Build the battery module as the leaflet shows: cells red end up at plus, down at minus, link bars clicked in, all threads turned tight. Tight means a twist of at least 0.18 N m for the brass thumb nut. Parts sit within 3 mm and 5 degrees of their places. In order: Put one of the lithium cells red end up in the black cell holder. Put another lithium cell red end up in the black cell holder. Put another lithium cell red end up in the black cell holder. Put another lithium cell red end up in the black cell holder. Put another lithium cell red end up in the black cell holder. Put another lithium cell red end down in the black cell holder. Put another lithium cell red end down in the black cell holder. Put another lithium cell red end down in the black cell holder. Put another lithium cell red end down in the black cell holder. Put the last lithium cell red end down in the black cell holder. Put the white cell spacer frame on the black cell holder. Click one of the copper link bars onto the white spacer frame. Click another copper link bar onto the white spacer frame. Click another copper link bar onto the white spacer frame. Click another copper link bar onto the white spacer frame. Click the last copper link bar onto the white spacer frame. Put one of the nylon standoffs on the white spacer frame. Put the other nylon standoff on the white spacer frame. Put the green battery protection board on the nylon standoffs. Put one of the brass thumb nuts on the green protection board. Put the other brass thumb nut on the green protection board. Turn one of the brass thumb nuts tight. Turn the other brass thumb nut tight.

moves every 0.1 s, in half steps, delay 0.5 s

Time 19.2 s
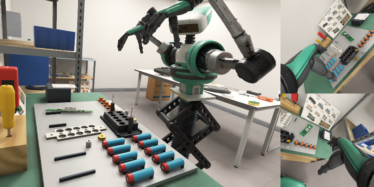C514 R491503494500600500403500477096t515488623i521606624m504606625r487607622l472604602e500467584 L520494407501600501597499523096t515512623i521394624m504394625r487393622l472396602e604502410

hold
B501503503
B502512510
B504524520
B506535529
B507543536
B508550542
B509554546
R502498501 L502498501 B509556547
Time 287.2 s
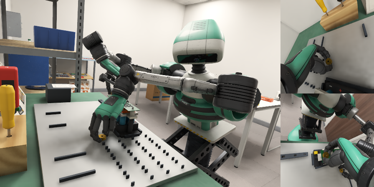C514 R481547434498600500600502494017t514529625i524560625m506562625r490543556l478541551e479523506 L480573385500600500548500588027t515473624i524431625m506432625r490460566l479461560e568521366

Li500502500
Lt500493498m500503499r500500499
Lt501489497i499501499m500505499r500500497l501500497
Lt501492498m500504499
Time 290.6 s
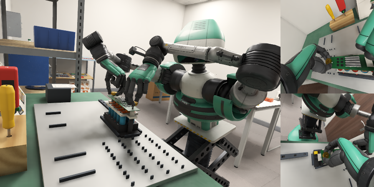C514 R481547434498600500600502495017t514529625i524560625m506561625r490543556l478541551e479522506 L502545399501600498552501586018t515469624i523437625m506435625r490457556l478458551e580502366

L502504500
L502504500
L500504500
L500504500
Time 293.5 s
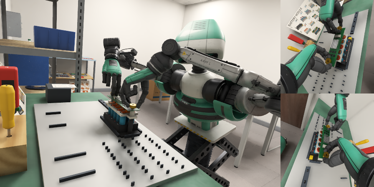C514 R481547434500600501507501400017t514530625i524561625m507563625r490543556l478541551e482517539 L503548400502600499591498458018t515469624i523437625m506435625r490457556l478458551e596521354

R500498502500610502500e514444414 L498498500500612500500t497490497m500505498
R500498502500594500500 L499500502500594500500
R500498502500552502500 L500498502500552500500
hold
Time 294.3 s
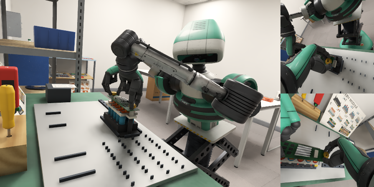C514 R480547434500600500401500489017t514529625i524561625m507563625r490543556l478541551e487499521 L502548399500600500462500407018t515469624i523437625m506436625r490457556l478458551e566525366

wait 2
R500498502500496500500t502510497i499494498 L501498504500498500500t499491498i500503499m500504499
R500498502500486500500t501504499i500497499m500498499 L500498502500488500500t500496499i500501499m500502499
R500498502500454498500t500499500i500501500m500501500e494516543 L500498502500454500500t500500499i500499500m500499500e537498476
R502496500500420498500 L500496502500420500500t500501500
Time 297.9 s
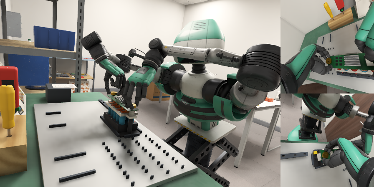C514 R481547434500600500600500495026t515526625i524567625m507568625r490540566l479539559e479523506 L502548400501600499553500585027t515474624i524432625m506433625r490460566l479461559e581502366

R500500500500554500500t502514496i499496498m499497498r500500497l500500497 L500500500500552500500t500497499i499503499m500501499e541516475
R500498500500590500500t503514496m500496498 L502500501500590500500t500492498i499506499m499502499r500500498l500500498
R500498502498606500500i499494498m500496498r500500497e501492603 L505498503500608502500t500490498m499503499r500500497
R502498501498610500500r500500497l501501498 L502498501500610502500i500506498m500504498l501500497
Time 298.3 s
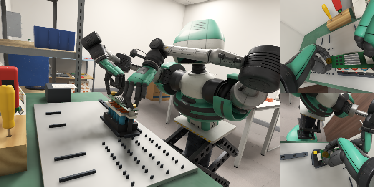C514 R481547434500600500600500490019t514528625i524563626m507562626r490540566l479539559e479523508 L502548400502600499557500582021t515471624i524435626m507436625r490460566l479461559e582503365

R502498501498612500500m500496499l501501498 L502498500500610500500t501491498i499507498m500505498r500500497
R502498501498610500500r500500497l501501498 L502498500500610500500r500500497l501500498
R502498500498608500500r500500497l500500498e522468556 L500498500500608502500l500500498e504526491
R502498500498606500500 L500498498502606501500r500500497l500500498e473526499
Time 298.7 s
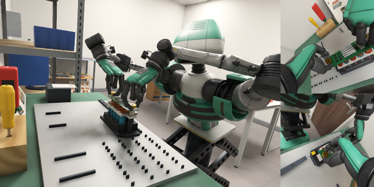C514 R480547434499600501578501438017t514530624i524563625m506562624r490540563l479539556e478522523 L502548400502600499593499537019t515470624i523435626m506437625r490460564l479461558e593510358

R502496500498606500500m500497499r500501498l500500498 L502498500500606500500m500503499l500500498
R502498500500606500500e514450488 L500498500500608500500r499500497l500500498
R502498500500608502500 L500498500500608500500
R502496500500610502500r499501499l500501499 L502498500500610502500t500490497r500499498l500499498
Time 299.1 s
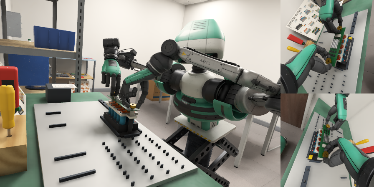C514 R480547434500600501507501400017t514530624i524563625m506561624r491540560l479540554e482518539 L502548400501600499591498458018t515470624i523436625m506438625r491460561l479460555e597519354

R501496498500612502500e512442417 L502498500500610500500e406502544
R500498498500610502500 L500498500500608500500
R500496498501574504500t505513497r500501499l500501499 L500498502498574500500r499499499l500499499
R501496498503530503500 L500498502498530499500
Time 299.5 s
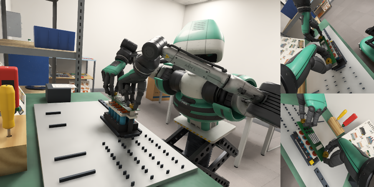C514 R481548434501600500433501425017t513530624i524563625m506561625r491541558l479540552e485508537 L502548400501600499533499405018t516470624i523436625m506438625r490460558l479460553e583524357

hold
R500496500 Lt499491497r500498499
R500498500500500500500
hold
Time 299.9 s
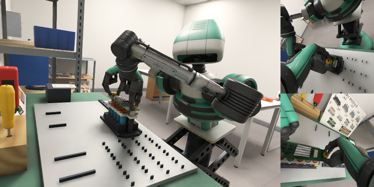C514 R480548434500600499401500488017t513530624i524563625m506561625r490541557l478542551e487499522 L502548400500600501462501407018t516470624i523436625m506438625r490459557l479459551e566525365

hold
hold
Rt504512497m500496498r500501500 Lt499491498
R500498500502496500500t502506499i499497499m500498499 L502498500500498500500t499496499i500503499m500501499
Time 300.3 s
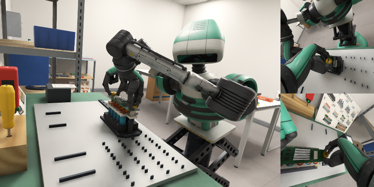C514 R481548434500600499400500491017t514530624i524563625m506562625r490542556l478542551e487499521 L502548400500600500460500408018t516470624i523436625m506438625r490457556l478459551e565525366

R500496500502486501500t500499500i500501500m500501500r500499500 L502496500500488500500t500501500i500499500m500499500
R500496498502454501500r500499500 L500496500500454500500
R500496498500420500500t500499500i500502500m500502500e489534565 L502496500500420500500t500501500i500498500m500498500
R500496502500404500500t500499500i500502500m500503500 L502496500500404500500t500502500i500498500m500498500e584496456
R500496502500402500500t500497500i500503500m500504500 L502496500500400500500i500498500m500498500
R500496502500402500500i500502500m500503500 L502498500500400502500t501501500
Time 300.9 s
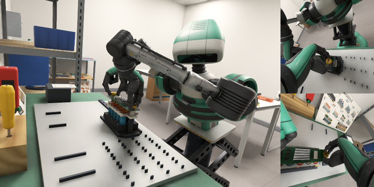C514 R481548434500600500401500488018t514530625i524564625m506562625r490543556l478542551e487499522 L502548400501600500462500408019t515471624i523436625m506438624r490457555l478459551e566525366

R500498500500400500500m500502500r500500501l500499501 L502500500500400502500i500499500m500498500r500501502l500501501
R498498499500400500500r500498503 L500498500500402502500m500498500r500502504l500501503e569474487
R498500500500402498500m500501500r500499506l501498505e491532496 L500498502500402500500t499501500r500502507l501502506
R500500500500402498500r500499504l500499504 L502500501502402500500
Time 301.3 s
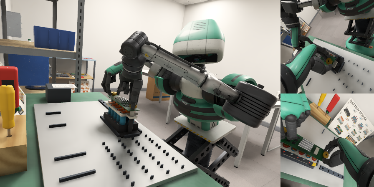C514 R481547434500600501424500435023t514527625i524566625m506565625r490542556l478542551e485507536 L502547400501600499519499402024t515473624i523433625m506435625r490457555l478459551e582525357

R500498500500402498500r500500503l501498506 L502500501502402501500m500499500l500501502
R500500500500400500500r500500502 L500500500500400502500r500500502l500500502
R500502500500400500500l501499504e484516428 L500500502500400500500r500500502e474454519
R500502500500402500500r500500502l500500502 L499500502500402500500r500500502
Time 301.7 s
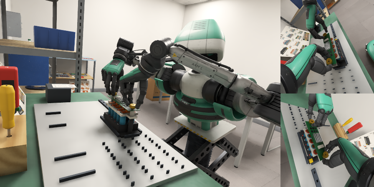C514 R481547434499600501488501401027t514525625i524568625m506567625r490540558l478541552e483517540 L502547400501600499581498441026t516473624i523432625m506433625r490459558l478460553e596520354

R502502500500402500500t501500499r500500502 L498500500500402500500r500500502l500500502
R502504500500402500500r500500502e503500404 L500502500500400498500e431452544
R501502498502408500500t501500500r500500502 L500502502500406498500
R500500500502442501500 L500500502500442498500l501500501
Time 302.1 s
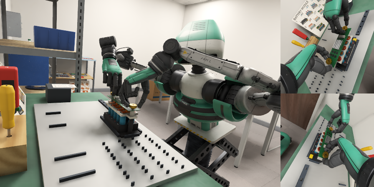C514 R481546434499600500558501419028t514525625i524568625m506568625r490540563l479539558e479522528 L502548400501600500599499511027t515474624i523432625m506432625r490459563l478461557e596513356

L500500502500480498500
R500500500500498502500 L502500501
R502498500
Rt500503500i500498500m500498500 Lt500498500i500503500m500502500
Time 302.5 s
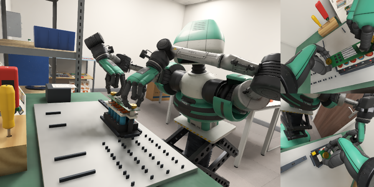C514 R481547434500600499598500478027t515525624i524568625m506568625r490540565l479539559e479523509 L502548399501600500566500575027t515474624i523432625m506432625r490459565l478461559e583503364

Rt500506500i500495500m500496500 Lt500496500i500505500m500504500
R500500502500504502500m500496500 L500500500500504500500
R500500502500506500500t500501500i500495500m500496500 L500498502500506500500t500497500i500505500m500504500
R502500500500508500500i500496500m500496500 L502498501500508500500t500501500i500501500m500499500
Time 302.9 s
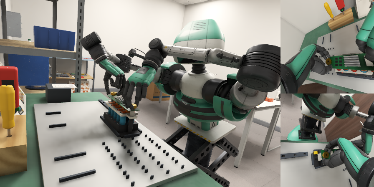C514 R481547434500600500600500495028t515525625i524568625m506568625r490540566l479539559e479523506 L502548400501600499552500585027t515474624i523432625m506432625r490459566l479461560e581503366

R500500500500510500500m500495500 L502500501500510500500t500497499i500502499m500502499l500500499
R500500500500518500500t500508498i499499499m500499499 L502500500500516500500t501492498i499504498m500504498r500500497l500500497
R500500502500552500500t501512497i499497498m500498498r500500498l500501498e494496551 L500500500500552500500t501493499m500503499e539516476
R498500500500590500500t501515496i499496498m500496497r500500497l501500497 L500498500500590500500m500503499r500500497
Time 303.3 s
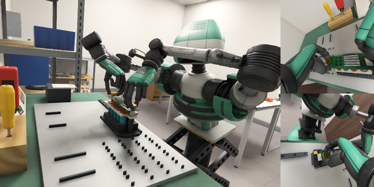C514 R481547434499600500600501494021t515528625i524563625m506564625r490540566l479539559e479523507 L502548400501600499554500584021t515471624i524436626m506435625r490459566l479461560e581503365

R500498502498608500500t502513497l501500497e501492603 L502498500500606500500r500500497l501499497
R500498500498610500500t502511497i499494499m500494498r500500497l501501497 L502498500500610500500t499492498i500504499m500503499
R500498500498610500500t503511497r500500497l501500498 L502498500500612502500t499491497m500504499r500500497
R500498502498612500500l500500498e519476578 L501500498502612501500i500505499r500500497l500500498
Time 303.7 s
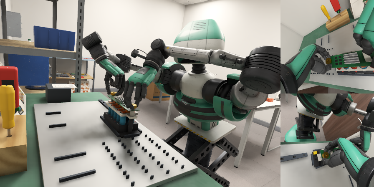C514 R481547434499600500598501480019t515528625i524562625m506563625r490540566l479539559e478523512 L502548400502600499564499576019t515470624i524437625m506436625r490459564l479461558e585505362

R500498502498610500500r500500497l500500498 L500498498502608501500t499491497i499506499m500505498l500500498e500538490
R500498502498606500500 L498498499502606501500r500499497l500500498
R500498502500604500500r499501497l500501498 L498498499500606500500l500499498
R500498502500606500500e513454486 L498498499500606500500e434518515
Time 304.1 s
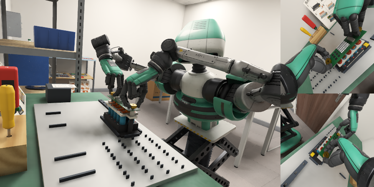C514 R481547434499600501555501416018t514530624i524562625m507564625r491540562l479540556e480521533 L503548400502600499600498508018t516470624i524437625m506436625r490459561l479460555e597516355

R500498502500608500500 L500498498502608500500
R500498502500610500500r500501499l500501499e510442442 L500498500502612500500m500505499r499499499l500499499
R498498500500612500500 L498498500500612500500
R500498502500610502500e516446409 L499498502500608500500e408494552
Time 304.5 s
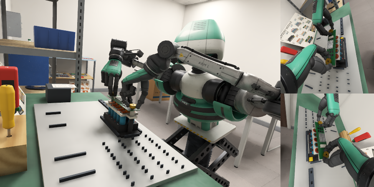C514 R481547434500600501477501403018t515531624i524563626m507564625r491540559l479540553e484514541 L502548400501600499574499433018t516470624i524438625m506436625r490459558l479460552e592523354

R500498502500574502500r500501499l500501499 L500498502500574498500
R500498502500530502500 L500498502500530498500
Lt499492498i500503499m500504498r500499500
Lt499493499m500503499
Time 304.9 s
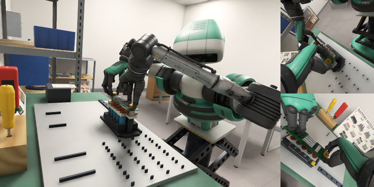C514 R481548434501600500414501449018t516530624i524563626m507564625r490541557l478541552e486502529 L502548400500600500502500400018t515470624i524438625m506436625r490458556l478459551e574525361

L500498502
Li499502499
hold
hold
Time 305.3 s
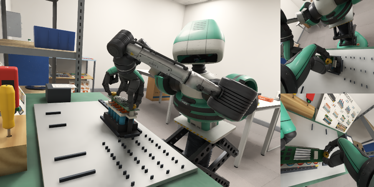C514 R481548434500600500400500492018t516530624i524562626m507563625r490542556l478542551e488498521 L502548400500600500460500409018t515470624i524438625m506436625r490458556l478458551e566525366

L500496502
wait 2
R500498500500496500500t501509498i499495498m499495498r500501500 L500498502500496500500
R500498500500486500500t500504499i499498499m500498499 L500498502500486500500t500497499i500501500m500501499
R500496502500454498500t500499500i500501500m500501500r500499500 L502496501500454500500t500501500i500499500m500499500
R500496500500420498500i500501500r500499500e488532569 L502496501500420500500t500501500m500499500e568500458
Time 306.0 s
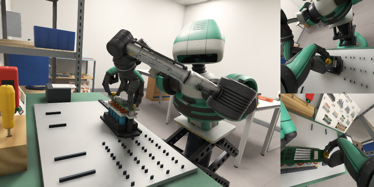C514 R481548434500600500400500491018t516530624i524562626m507563625r490542556l478542551e488498521 L502548400500600500460500408018t515470624i524438625m506436625r490457556l478458551e566524366

R500496502500404500500t499499500i500502500m500502500 L502496501500404500500t500502500i500498500m500498500
R500496502500402500500t499499500i500503500m500503500 L502496500500402500500t501502500i500497500m500498500
R500498500500400500500t500498500i500503500m500503500e493548555 L500498500500402502500t501503500i500497500m500497500e583490471
R500498498498400500500 L500498500500402502500t500502500m500498500r500501502l500501501
R500498500498402499500t500499500i500503500r500500503l501498502 L502498501500402500500t500501500i500498500r500500504l501503503
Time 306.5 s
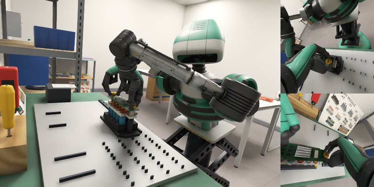C514 R481547434501600500405501467020t516528624i524563626m506564625r490542556l478542551e486502529 L502547400501600500483500401020t515471624i524437625m506435625r490457556l478458551e573525361

R500498500500402498500i500501500m500501500r500499503l500499502 L502498501500402500500r500501504l500501504e550470496
R500500500500400498500r500499507l500499504 L500498502500402502500r500502507l500501503
R502500500500400498500t499500500l500499503 L500498500500402502500l500500506
R500502498500402500500l501497504e482522443 L500500500500402500500
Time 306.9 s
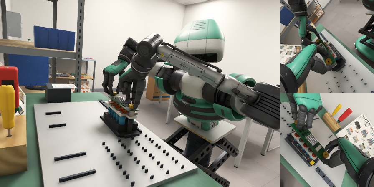C514 R480547434500600501452501412025t516526624i524567626m506567625r490542556l478542551e484512540 L502547400501600499554499416026t515474624i524434625m506432625r490457556l478458551e591523355

R500502498500402500500r500500502l501498503 L500502502502400500500r500500502e478450520
R500502500500400500500r500500502l501499504 L500502502500400500500l501500501
R502498500500400500500r500500502 L500498500500400500500
R502504500500402500500 L500502502500402500500
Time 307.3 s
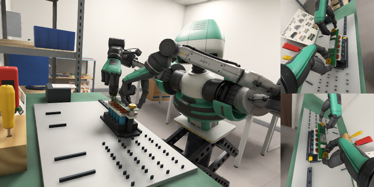C514 R481546434500600501524501403027t516526624i524568626m506568625r490540561l478541554e481520535 L503547400501600499597499474028t515475624i524433625m506431625r490459562l478460555e598516355

R500504500500408500500e507498414 L498502500500408498500e431458546
R500502500500442500500 L500502500500442498500
hold
L502498501500496500500
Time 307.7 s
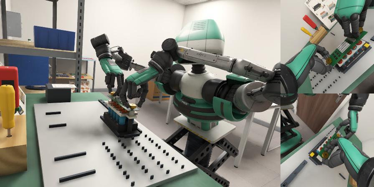C514 R481546434499600500584501445027t515526624i524568626m506568625r490540565l479539558e478522518 L503548400501600500589499546028t515475624i524432625m506431625r490460565l479461559e591506360

hold
hold
hold
Lr500500501
